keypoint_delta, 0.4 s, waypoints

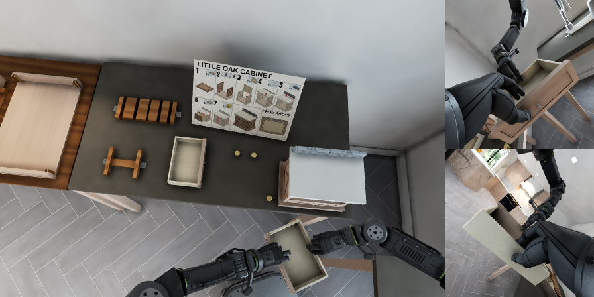R 308 1046 19, -47 88 -1, -83 -44 -34, 3, tips 11 30 104, 20 45 105, 3 46 104, -8 36 47, -18 35 43. L 188 1035 -10, 33 94 7, -91 34 -23, 30, tips 13 -18 105, 20 -61 106, 5 -61 105, -8 -34 55, -18 -33 50. Base. Camera 2087, 1 94 33, 100 -1 0

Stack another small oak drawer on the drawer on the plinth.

R502500501495497498502501501t501518493i498493497m501490494r500499500l500500500 L506504486516494511494498509t500494500i500506500m500505500r500500500l500500500 B500500500
